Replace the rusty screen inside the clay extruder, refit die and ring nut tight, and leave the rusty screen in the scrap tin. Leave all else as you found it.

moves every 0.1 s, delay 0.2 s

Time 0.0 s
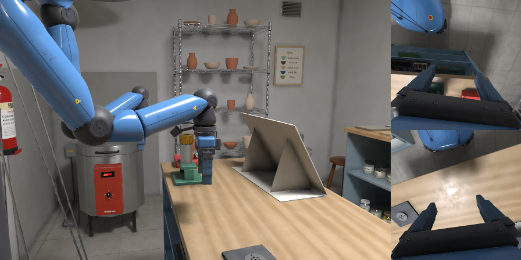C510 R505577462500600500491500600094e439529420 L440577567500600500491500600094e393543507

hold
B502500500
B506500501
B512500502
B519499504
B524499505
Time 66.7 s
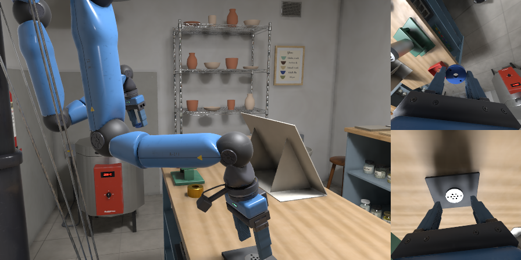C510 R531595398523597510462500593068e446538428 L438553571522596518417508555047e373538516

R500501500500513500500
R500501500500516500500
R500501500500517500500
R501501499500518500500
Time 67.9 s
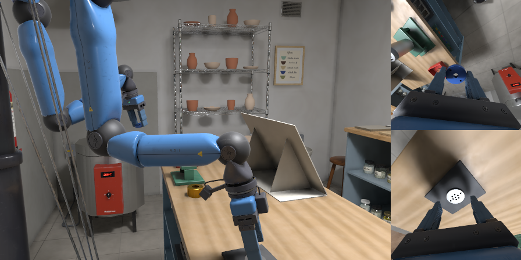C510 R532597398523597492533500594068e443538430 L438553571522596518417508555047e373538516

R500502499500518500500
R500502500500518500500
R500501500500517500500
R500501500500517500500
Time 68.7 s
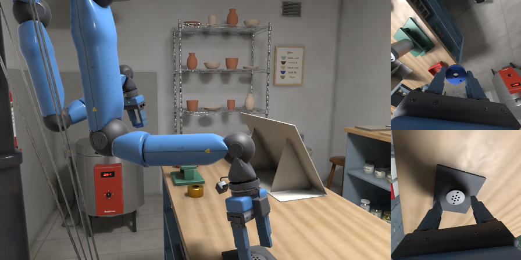C510 R532598397516597481577500563068e445538429 L438553571522596518417508555047e373538516

R500503500500514500500
R500504500500511500500
R500509500500506500500
R500512500
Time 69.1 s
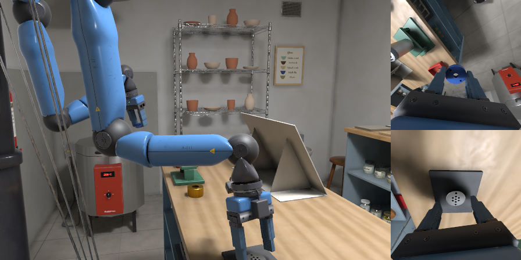C510 R532600397511597478590500545068e447538429 L438553571522596518417508555047e373538516

R500509500
hold
hold
hold
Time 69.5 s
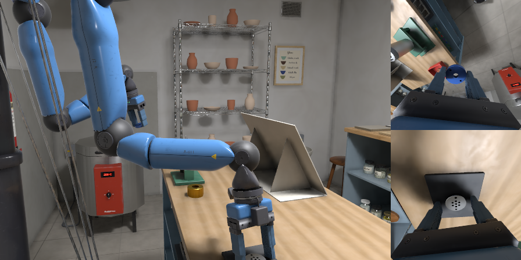C510 R532604397511597478590500544068e448538429 L438553571522596518417508555047e373538516

hold
R500500501
R500500502500500500460
R500500501500500500460
R500500500500500500460
hold
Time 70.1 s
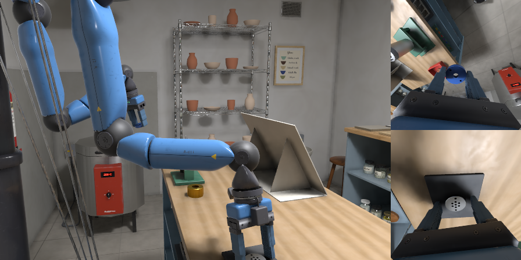C510 R532604398511597478590500544068e448538429 L438553571522596518417508555047e373538516

R500500500500500500460
R500500500500500500460
R500500500500500500490
R500500500500500500490
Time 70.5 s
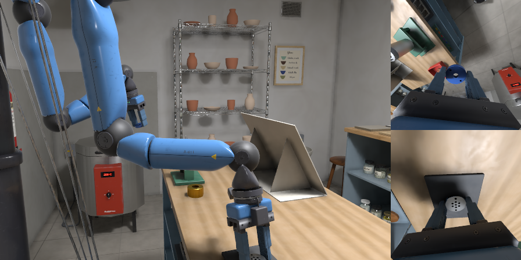C510 R532604398511597478590500544047e448538429 L438553571522596518417508555047e373538516

R500500500500500500490
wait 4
R499488502500499500500
R498477506500498500500
R496477515500492500500
R494483523500486500500 L499500500
R492486528500483500500
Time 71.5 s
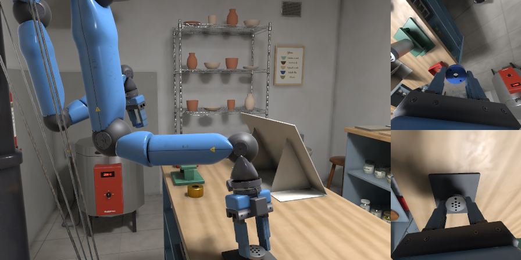C510 R531597401513597479587500549047e445538430 L438553571522596518417508555047e373538516

R492487530500482500500
R492488531500481500500
R492488531500481500500
R492488530500481500500
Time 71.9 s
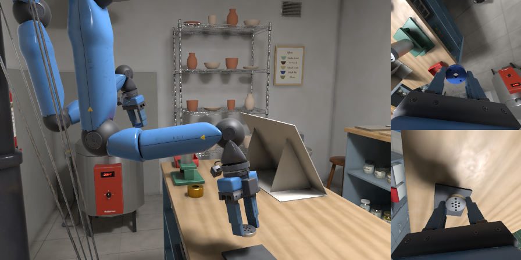C510 R528591414518597482570500571047e437539431 L438553571522596518417508555047e373538516

R492488530501482501500
R492488531501482501500
R492487531500481500500
R492487531500481500500
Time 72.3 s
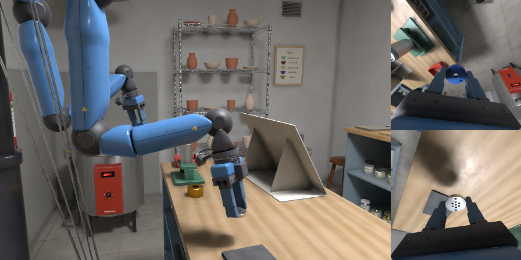C510 R524585430522597489544500590047e432538431 L438553571522596518417508555047e373538516

R491488531501482500500
R491488531501482500500
R492487531500481500500
R492487531500481500500
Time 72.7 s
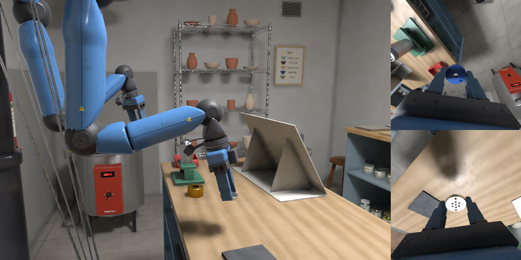C510 R520579443525597495517500599047e429538429 L438553571522596518417508555047e373538516

R491488531501482501500
R491488531501482501500
R491487531500481500500
R491487531500481500500
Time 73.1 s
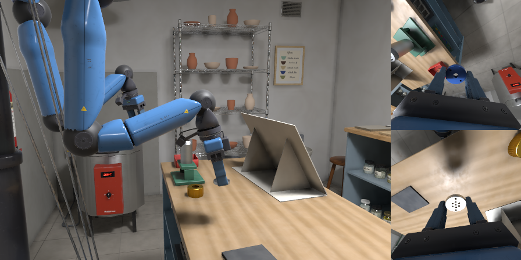C510 R517575455524597502492500600047e430538428 L438553571522596518417508555047e373538516

R491487531501481500500
R491487531501482500500
R491488531500482500500
R491488531500481500500
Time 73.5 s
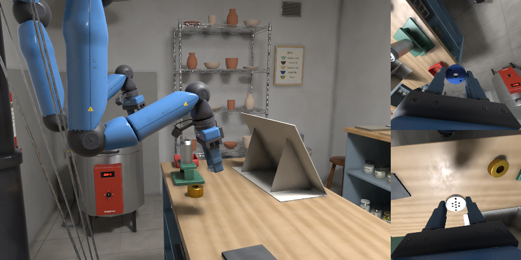C510 R513569469523597509464500593047e433538427 L438553571522596518417508555047e373538516

R490487531500481501500
R490487531501481501500
R491488531501481500500
R490489531500482500500
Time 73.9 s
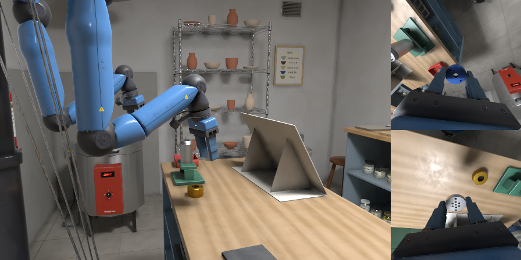C510 R508563485519597516436500577047e439539430 L438553571522596518417508555047e373538516

R490490531500482500500
R490491532500482500500
R490492532501481500500
R490492532501481501500
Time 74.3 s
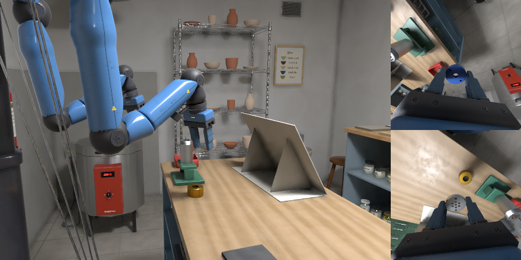C510 R504559499514597520417501556047e445538436 L438553571522596518417508555047e373538516

R490493531500482501500
R489494532500482500500
R489496532500481500500
R489497532501481500500
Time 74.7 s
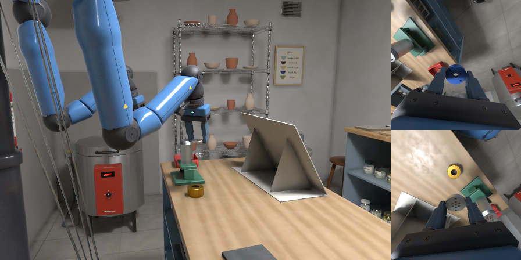C510 R500557511508597523406500534047e450537444 L438553571522596518417508555047e373538516

R489497532501481500500
R489498532500482500500
R489499532500482500500
R489499532501482500500
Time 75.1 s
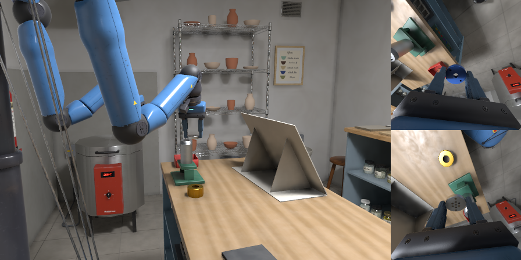C510 R495556528501597524400500502047e454535453 L438553571522596518417508555047e373538516

R490499532501482500500
R490499531500482500500
R490499528500483500500
R492499521500487500500
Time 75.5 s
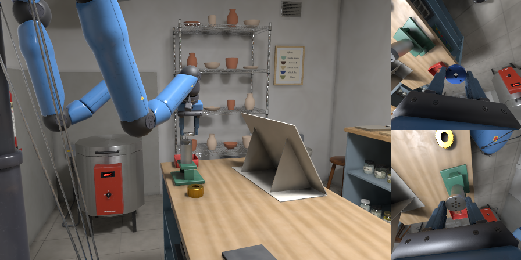C510 R491556540494597523402500478047e458531463 L438553571522596518417508555047e373538516

R495499514501491500500
R498499506
hold
R500499500
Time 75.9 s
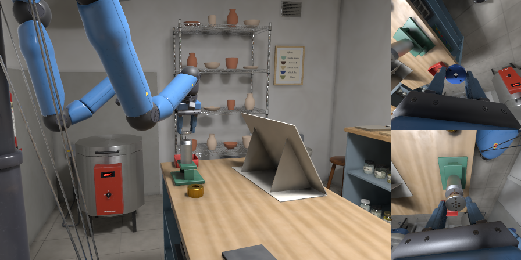C510 R489556547491597523407500464047e459529468 L438553571522596518417508555047e373538516

hold
hold
hold
R500501499
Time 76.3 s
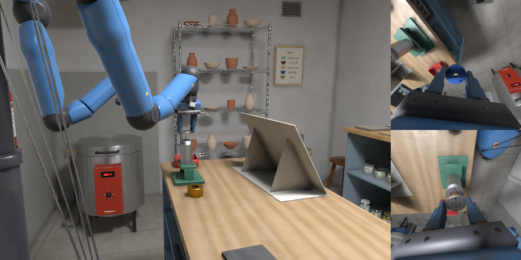C510 R489556547491597523407500464047e459529468 L438553571522596518417508555047e373538516

R500503499500499500500
R501505499
R501505499
R500505499
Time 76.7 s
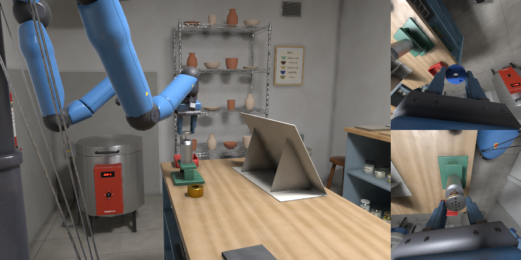C510 R489558547491597523407500463047e459529467 L438553571522596518417508555047e373538516

R499505500
R499505500
R499505500
R499505500
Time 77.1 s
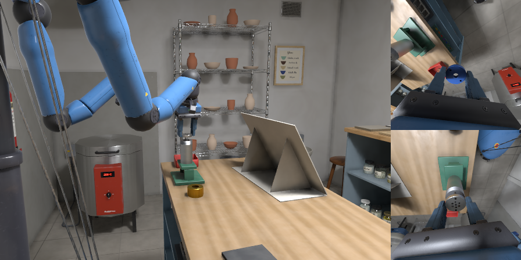C510 R489561547491597523407500464047e459529466 L438553571522596518417508555047e373538516

R499505499
R499505499
R499505499
R499504500
